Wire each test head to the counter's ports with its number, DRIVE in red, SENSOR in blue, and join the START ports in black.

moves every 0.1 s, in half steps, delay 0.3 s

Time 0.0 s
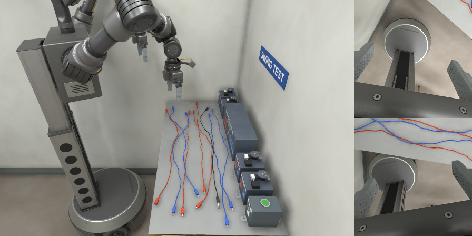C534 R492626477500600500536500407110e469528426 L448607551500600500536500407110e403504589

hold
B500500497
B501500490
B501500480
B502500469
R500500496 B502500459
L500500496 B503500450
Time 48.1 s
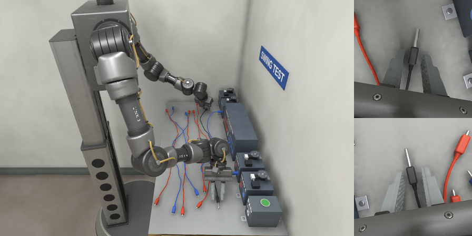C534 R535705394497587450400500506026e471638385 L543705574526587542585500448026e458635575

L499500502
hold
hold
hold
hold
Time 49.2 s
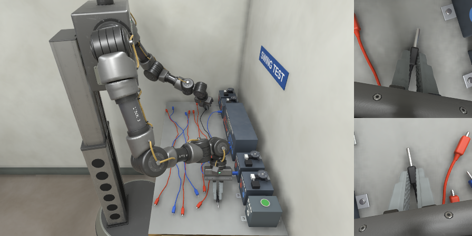C534 R535701395500587450400500499011e471637382 L543702574527587542583500445011e457635577

R504464484498460504500 L499458439500528500500
R504472479498460504500 L499470421500528500500
R504478478499460502500 L499476417500528500500
R502484479499460502500 L499482412500530500500
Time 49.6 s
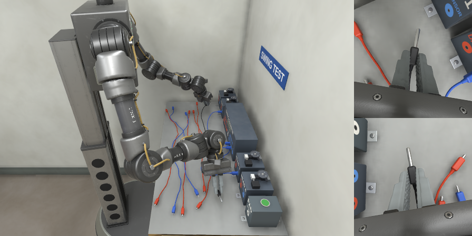C534 R535692393511587451404498473011e466634374 L542692567534587536573500431011e454635580

R502488479498460504500 L498486414500530500500
R503492481498460504500 L498490414500530500500
R504494482498460504500 L496494418500530500500
R503496481499460502500 L497498420500530500500
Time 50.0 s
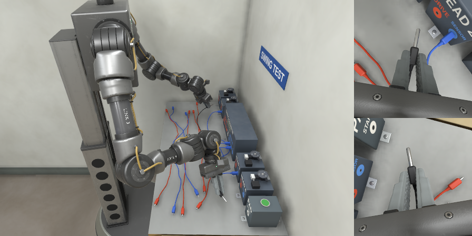C534 R536688389522587455414496449011e460632368 L542689551541586530558501419011e456635578

R503498481497460501500 L497498420498530499500e513502482
R502500483497460501500 L497498420498530499500e515502478
R502500483497460501500 L497500420499530502500e514502476
R502500483499460502500 L497504416499530502500e516504468
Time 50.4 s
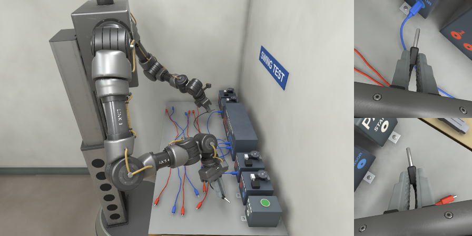C534 R536688385532587462431494428011e453631366 L542688535546586521541501409011e459635575

R502502483497460501500 L498506414500530500500e517502466
R503504481497460501500 L496508413500528500500e518502464
R504506479497460501500 L497508411500526500500e521500461
R502508479497460501500 L500512411500524500500e523498458
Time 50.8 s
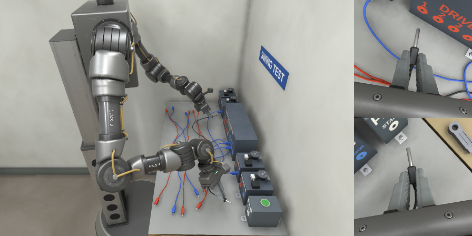C534 R537688382540586470453492412011e444632367 L542688519549587511522500402011e462636570

R503512477497460501500 L501516413500524500500e523498453
R506518474497460501500 L506522420500522500500e524494452
R512526475497464501500 L516526432499518502500e524494452
R529532481497472501500 L526530457
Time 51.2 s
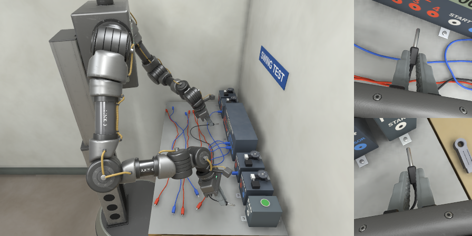C534 R537689378547586480477489403011e440630365 L542691502550586504506501400011e467635562

R541538489498484499500 L531530482
R536526495500494500500 L523520498
R515512501500498500500 L511508501498500499500
hold
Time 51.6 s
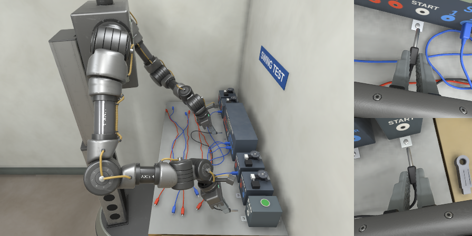C534 R542695374550586488496488401011e444628361 L546696493550587500498501400011e471634553

hold
R498498499
hold
hold
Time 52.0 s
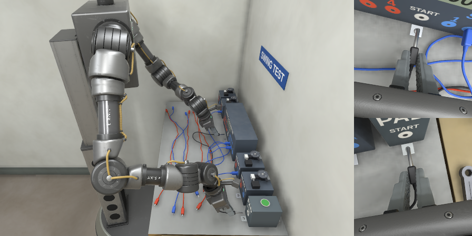C534 R544697374550586488497488401011e446628361 L547697493550587499498500400011e472634553

R502500501 L502502501
R500500500
hold
hold
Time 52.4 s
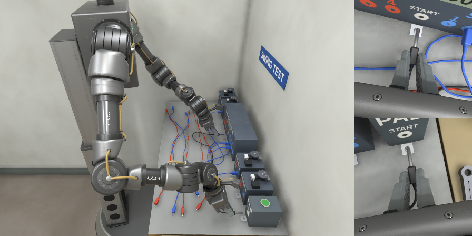C534 R544697374550586488497488401011e446628361 L547697493550587499498500400011e472634553

R507500499 L507498499
R513500500 L513498500
R518500500 L518498500
R518500500 L516500499
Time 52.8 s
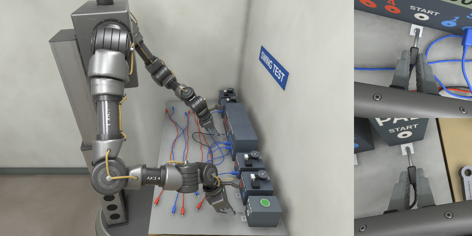C534 R545697374550586488497488401011e446628361 L548697493550587499498500400011e472633552

R516500499 L514498498
R513498500 L513498497
R510500498 L513498500
R512498499 L512500499
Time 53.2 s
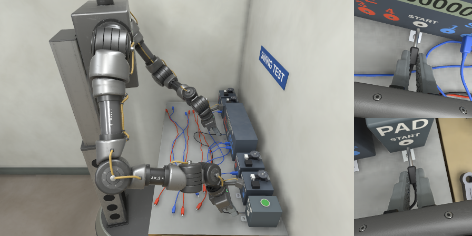C534 R548697374550586488497488401011e450629362 L551697493550587499498500400011e474633551

R512500499 L511500501
R513498500 L511500501
R514500498 L513500500
R514500498 L516500499
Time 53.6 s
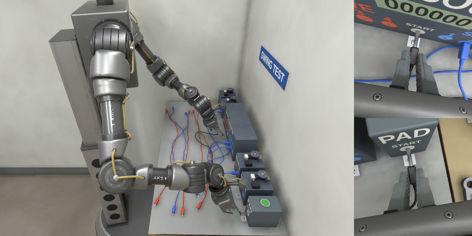C534 R550697374550586488498488401011e451629363 L553697493550587499498500400011e475632550

R516500499 L516500499
R517500497 L516500499
R513500497 L511500501
L506500501
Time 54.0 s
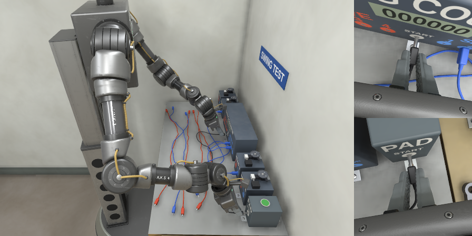C534 R552697374550586489498488401011e454629363 L556697493550587499498500400011e476631548

hold
hold
R514500498499500497500 L513502500502500496500
R521502497 L522502500500500496500
R528502498500500496500 L527502500500500496500
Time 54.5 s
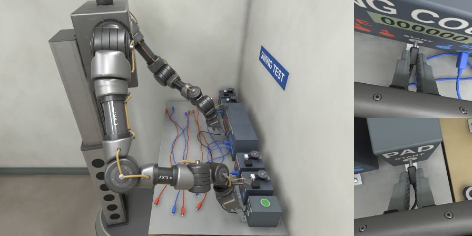C534 R554697374550586489498488401011e455630364 L557697493550587499498500400011e477631547

R528502498 L530502499
R526502497 L528502498
R528502498 L530502499
R530502497 L532502498
